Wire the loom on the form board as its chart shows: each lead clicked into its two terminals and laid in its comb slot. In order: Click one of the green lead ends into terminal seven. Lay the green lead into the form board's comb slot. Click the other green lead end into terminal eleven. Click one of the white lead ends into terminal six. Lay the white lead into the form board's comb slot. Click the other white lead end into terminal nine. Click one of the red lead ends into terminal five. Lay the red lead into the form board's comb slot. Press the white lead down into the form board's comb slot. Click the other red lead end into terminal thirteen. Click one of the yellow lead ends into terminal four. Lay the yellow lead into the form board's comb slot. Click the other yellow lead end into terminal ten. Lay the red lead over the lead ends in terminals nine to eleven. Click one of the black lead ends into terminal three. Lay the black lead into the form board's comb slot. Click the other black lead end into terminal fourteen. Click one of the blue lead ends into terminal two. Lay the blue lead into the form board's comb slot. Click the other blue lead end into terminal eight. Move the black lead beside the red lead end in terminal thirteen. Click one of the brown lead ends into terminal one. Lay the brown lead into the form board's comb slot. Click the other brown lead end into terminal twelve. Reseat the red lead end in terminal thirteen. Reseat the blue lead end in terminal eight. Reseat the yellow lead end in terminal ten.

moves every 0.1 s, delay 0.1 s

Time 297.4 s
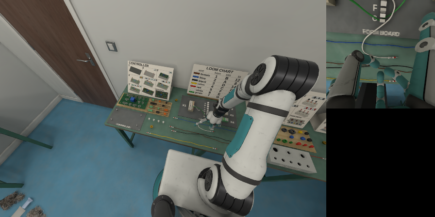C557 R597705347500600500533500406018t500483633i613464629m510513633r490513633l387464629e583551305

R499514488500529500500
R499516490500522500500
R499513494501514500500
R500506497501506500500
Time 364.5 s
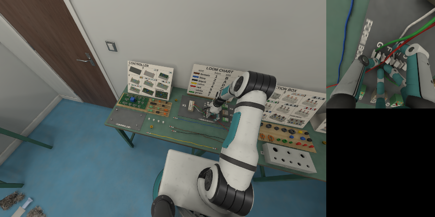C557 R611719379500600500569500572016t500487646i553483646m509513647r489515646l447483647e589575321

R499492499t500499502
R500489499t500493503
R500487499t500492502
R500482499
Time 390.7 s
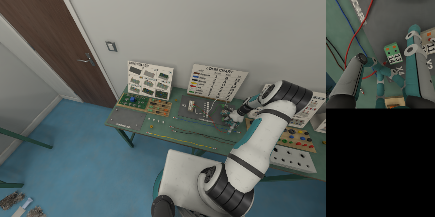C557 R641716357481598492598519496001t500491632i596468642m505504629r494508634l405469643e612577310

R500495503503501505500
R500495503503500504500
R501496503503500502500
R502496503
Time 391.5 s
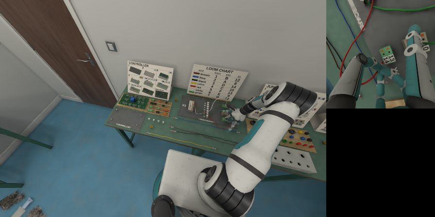C557 R642713361476597500597524496001t500491632i596468642m505504629r494509634l405469643e613577308

R501499504t500504497m498501500r504494495
R501499503501500500500t500503498m499502501r503495496
R500499502i504499497l495498496
Rl494498496
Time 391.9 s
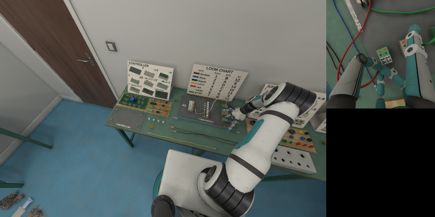C557 R643713362475597501597525497002t500491633i596468642m505504630r493509634l405469643e613577308

hold
Ri505499497
R500498499t500504497m498500500
R499497496500502498500i504499497r504494495
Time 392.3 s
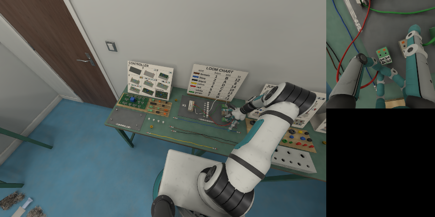C557 R642713362475597501597525497002t500491633i599468641m505504630r493509634l402468641e613577308

R498495492500504497500l498499499
R498491489500505495500
R499487488500508494500i497501502
R498487489499515494500t500504497i495501503
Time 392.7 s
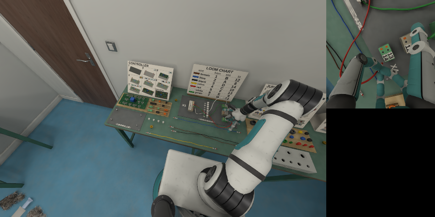C557 R642709358483599503597517485001t500491633i599468641m505504630r493509634l400468640e611570306

R497488492498522495500
R496491496498528496500t500505496m498500499r505494494l501500500
R496494499499533497500t500506496i498501501m497499499r505493494
R496495500498535497500t500507495m497498498r506492493l502501501
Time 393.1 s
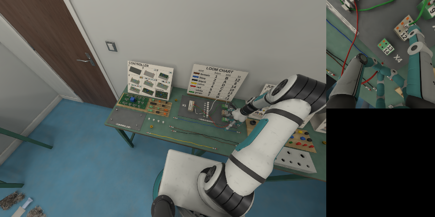C557 R641706357491599506583511445001t500492633i594469643m505504630r494509634l402468641e608564304

R496495501498535498500t500508494i498501501m496498497r506491492l504502503
R496495503498535500500t500509493i498501501m496497497r507490492l505502503
R497497504497535502500t500509492m495497496r507490491l503501502
R499498509497535506500i498501501
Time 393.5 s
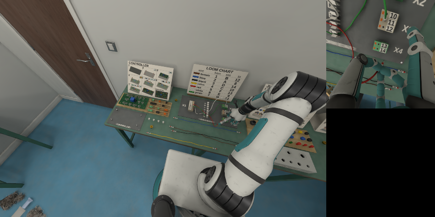C557 R640705359493600506544508410001t500492633i592470644m505504630r494509635l406470643e606562304

R500499512498534509500l501500500
R502499514500533511500
R501500513502533511500
R501500513503533510500i498500500l502501501
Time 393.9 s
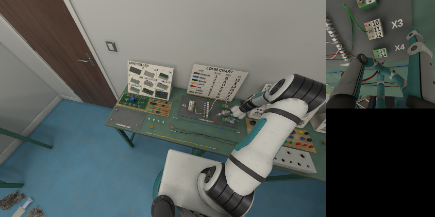C557 R640705364483598511500511401001t500492632i591471644m505504630r494509635l407470643e608567305

R501501512504531509500r507489491l503501501
R500505510504522507500
R500509507503513504500i499500500l503501501
R499507504
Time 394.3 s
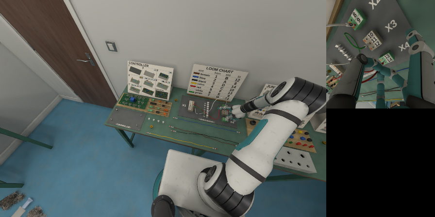C557 R640707369478595522465513407001t500492632i589471645m505504630r494509635l410471645e611570305

hold
R500499500500500500500
R500499499
hold
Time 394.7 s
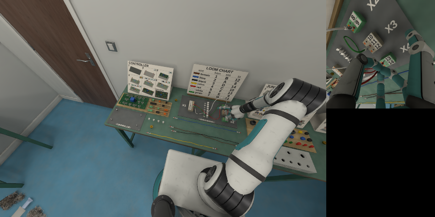C557 R640708370478595522464513408001t500492632i588471645m505504630r494509635l411471645e611570306

R499499499
R496501499
R492503498
R493504498
R495503498
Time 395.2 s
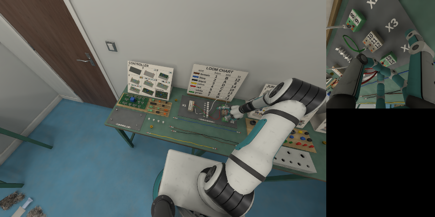C557 R638709369478595522464513408000t500492632i588471645m505504630r494509635l411471645e611570306

R496503498
R497502499
R499502499
R501502499
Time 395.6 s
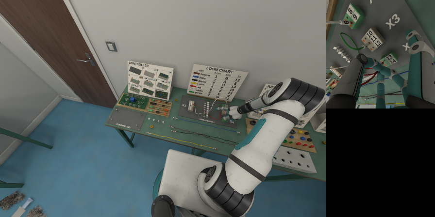C557 R637710369478595522464513408000t500492632i588471645m505504630r494509635l411471645e611571306

R503501498
R503501497
R503502497
R503502497
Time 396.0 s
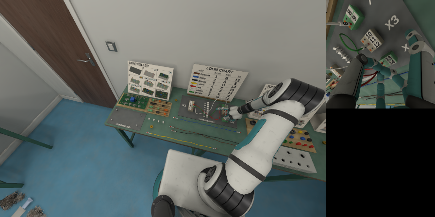C557 R638711369478595522464513408000t500492632i588471645m505504630r494509635l411471645e612571306

hold
R501500498
hold
hold
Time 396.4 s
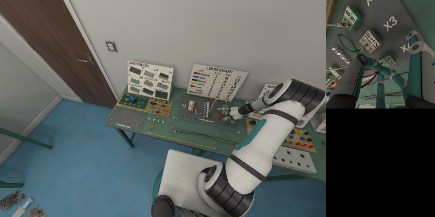C557 R639711369478595522464513408001t500492632i588471645m505504630r493509635l411471645e612572306

Rt500511491i501500500m495495495r509488489
R500501499t500513488m493493493r510486486
R499502499
R499504499t500514488
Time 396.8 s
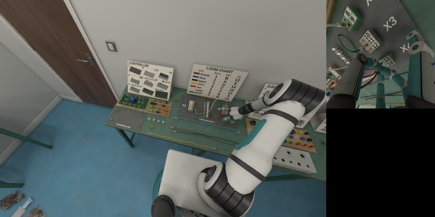C557 R639711369478595522464513408001t500492632i590471645m505503630r494509635l411471645e612572306

R499506499m493493492
R500507499
R500506499
R499505500
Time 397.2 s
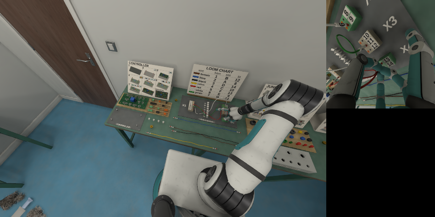C557 R639713369478595522464513408001t500492632i590471645m505503630r493509635l411471645e612573307

R499504499
hold
R499504498
hold
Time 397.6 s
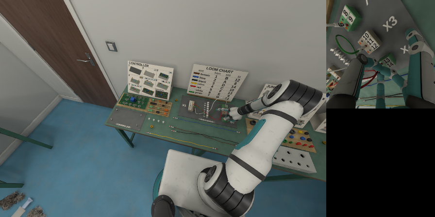C557 R639713369478595522464513408001t500492632i590471645m505503630r493509635l411471645e612573307

R500504498
hold
hold
R499504499
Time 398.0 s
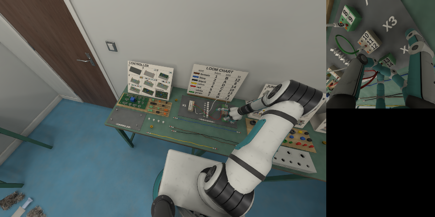C557 R639713369478595522464513408001t500492632i590471645m505503630r493509635l411471645e613573307

hold
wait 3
R499503499
R499501499
R500499498
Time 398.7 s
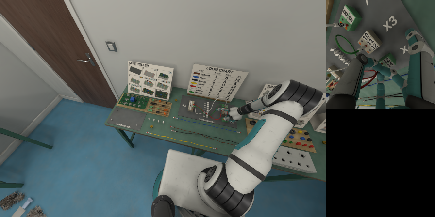C557 R639713369478595522464513408000t500492632i590471645m505503630r494509635l411471645e612573307

R500496498
hold
Rt500514487
Rr511485485
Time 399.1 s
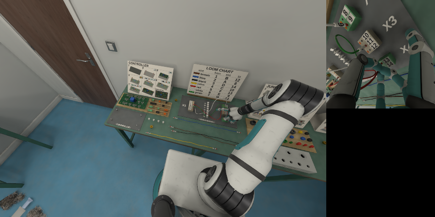C557 R639713368478595522464513408000t500492633i590471645m505503630r494509635l411471645e612572306

hold
hold
Rt500508491i506498497m495497495r507489489l494498497
Rt500499496i513496492m501504499r501498494l484495491
Rt500491499i517494489m505510502r497504497l482494489
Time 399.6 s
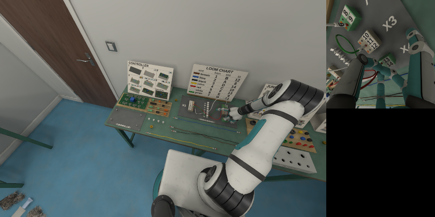C557 R639712368478595522464513408001t500492632i595469642m505504629r494509634l405469642e612572306

Rt500491500i514496491m505510503r496505498l485495489
Rt500492502i509497493r497504500l490496491
Rt500497502i507498494
Rt500500501
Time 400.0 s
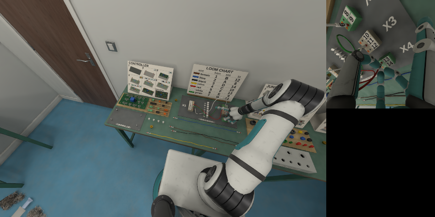C557 R639712369478595522464513408018t500482633i610464632m510513632r490514632l389464630e612572306

R499498499
R499495499
R499490499
R500486499
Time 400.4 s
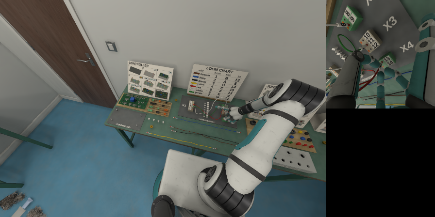C557 R639710369478595522464513408018t500483633i613463629m510514632r490514632l388463629e611571306

R500484499
R500488499
hold
hold
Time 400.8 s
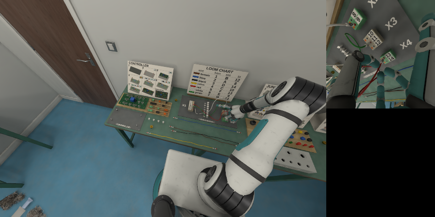C557 R639706369478595522464513408018t500483633i613463629m510514632r490514632l388463629e610568304

hold
R502493499
R504487498
R504482497499499498500
R502480497496497496500
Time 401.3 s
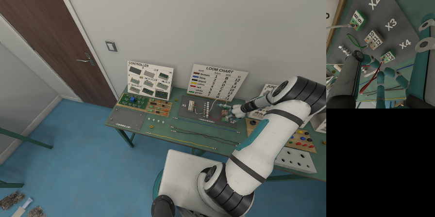C557 R640701368479595521465513407018t500483633i613463629m510514632r490514632l388463629e609565303

R501473499493493492500
R500468500490490489500
R496465501488487486500
R493466502489484486500
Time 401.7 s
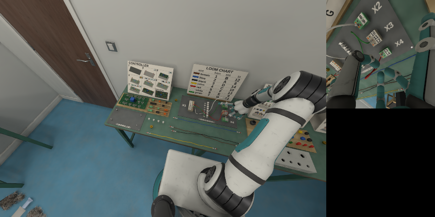C557 R641691368489599509476507403018t500483633i613463629m510514632r490514632l388463629e601558302

R487476504494474490500
R481488505498463496500
R477496506499458499500
R475498507500458500500
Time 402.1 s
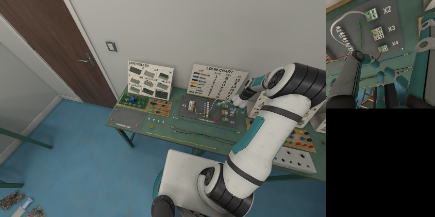C557 R634682370500600500528500404018t500483633i613463629m510514632r490514632l388463629e594553303

R473499507500459500500
R473499507500459500500
R473499507500458500500
R473499507500458501500
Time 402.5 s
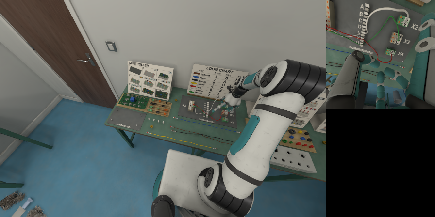C557 R624682373501600500574500433018t500483633i613463629m510514632r490514632l388463629e589552304

R474499507500458501500
R474499507500458500500
R473499506500458500500
R475499506500461500500
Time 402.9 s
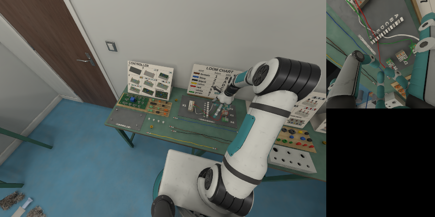C557 R612682376500600500599500490018t500483633i613463629m510514632r490514632l388463629e584551305

R485500503500476500500
hold
R501499499500499501500
R501499499
